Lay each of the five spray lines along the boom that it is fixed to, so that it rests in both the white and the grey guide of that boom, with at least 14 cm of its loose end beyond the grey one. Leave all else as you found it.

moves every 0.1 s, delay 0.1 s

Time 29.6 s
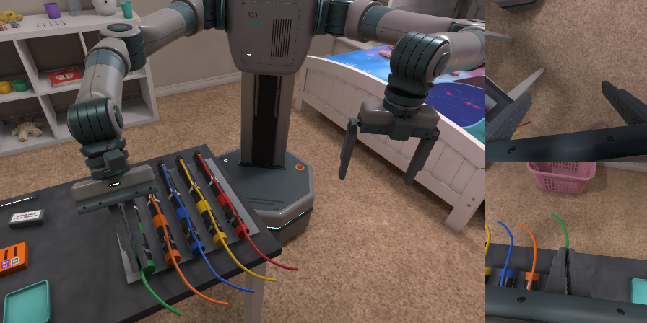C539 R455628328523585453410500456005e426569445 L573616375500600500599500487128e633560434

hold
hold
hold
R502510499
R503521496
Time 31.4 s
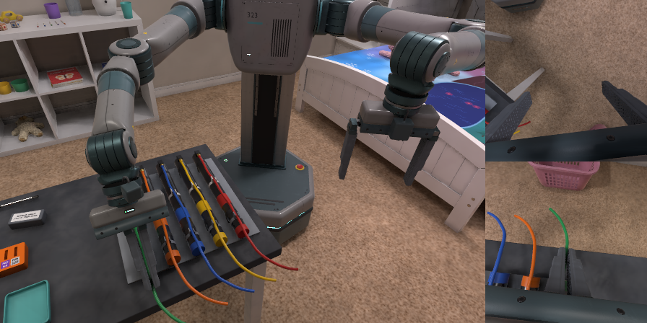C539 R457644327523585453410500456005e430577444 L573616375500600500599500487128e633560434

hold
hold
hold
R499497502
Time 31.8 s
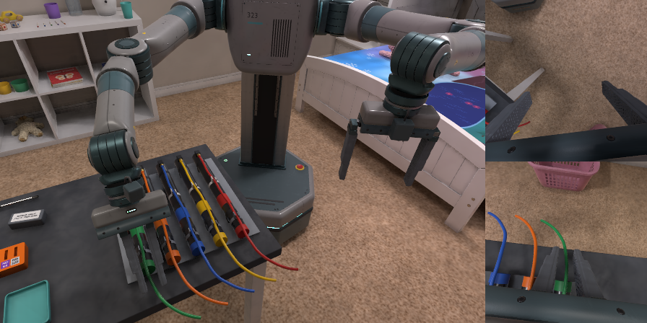C539 R458645328523585452410500456026e429577444 L573616375500600500599500487128e633560434

R499485502
R498470504501500500500
R495456511504500501500
R491448521508500503540
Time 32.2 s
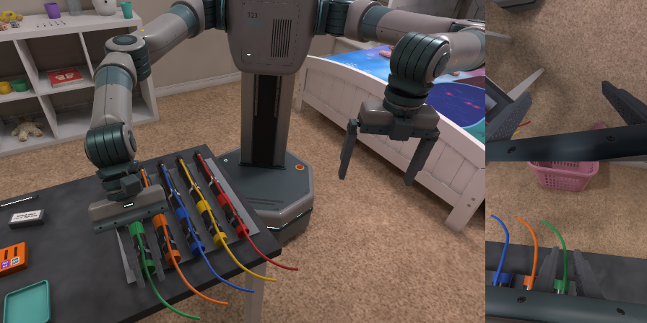C539 R457639328523585453410500456026e428575444 L573616375500600500599500487128e633560434

R487445528511500505540
R485447532512500506540
R486454530512500506540
R488463525510500505540
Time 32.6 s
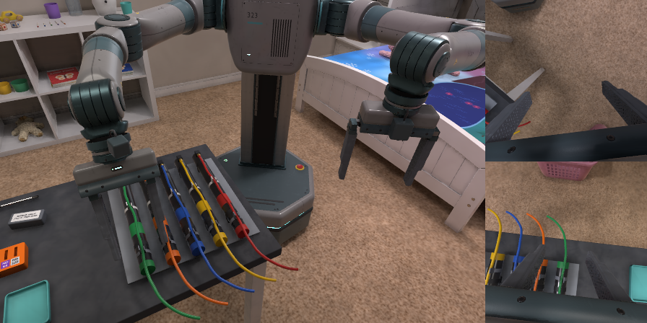C539 R453622336518591462410500457088e425563445 L573616375500600500599500487128e633560434

R493477517507500503525
R497488510
hold
hold
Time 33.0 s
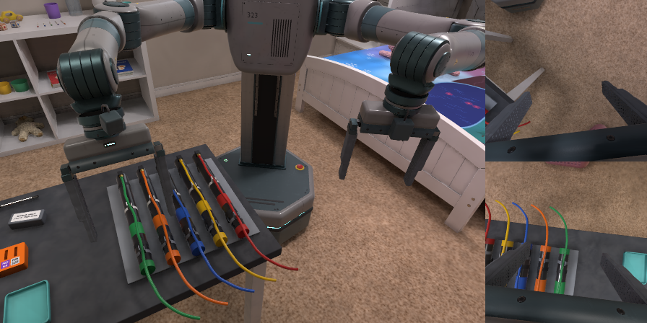C539 R451615341515594469410500457128e425556446 L573616375500600500599500487128e633560434

hold
hold
hold
hold
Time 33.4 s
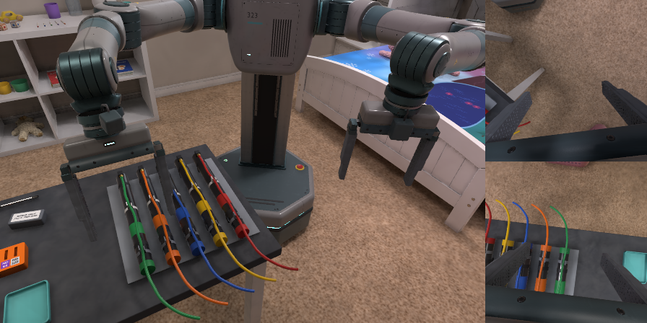C539 R451615341515594470410500457128e426556446 L573616375500600500599500487128e633560434

hold
hold
hold
hold
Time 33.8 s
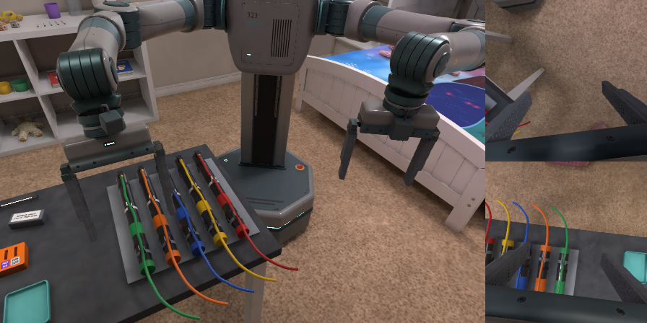C539 R451615341515594470410500457128e426556446 L573616375500600500599500487128e633560434

done
